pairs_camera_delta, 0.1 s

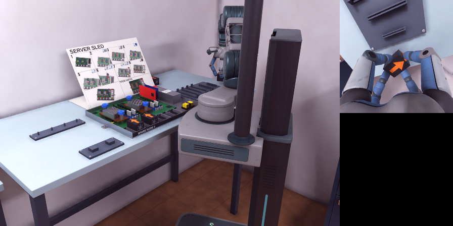R 294 -219 1845, 1 92 39, 31 -38 87, 34, tips 0 -25 156, 36 0 157, 0 28 156, -36 0 157. Base. Camera 584, 0 -92 -39

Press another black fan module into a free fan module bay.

position x=-30 y=-2 z=-50 rotation rx=-0.3 ry=+2.0 rz=+1.1 grip=-15 thumb thumb_x=+0 thumb_y=+15 thumb_z=-7 index index_x=-25 index_y=+0 index_z=-11 middle middle_x=+0 middle_y=-24 middle_z=-12 ring ring_x=+25 ring_y=+0 ring_z=-10
